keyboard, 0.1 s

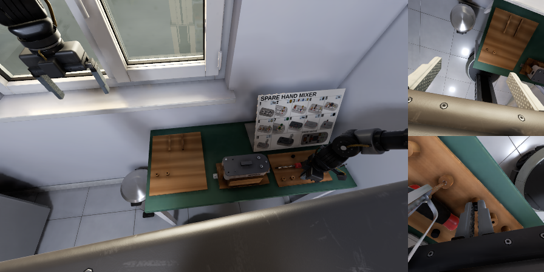R 468 763 278, 0 100 0, -41 0 -91, 8. L -334 320 358, 0 100 0, 98 0 18, 110. Base. Camera 801, 0 84 55, 100 0 0

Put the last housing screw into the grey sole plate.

R> r11 x8
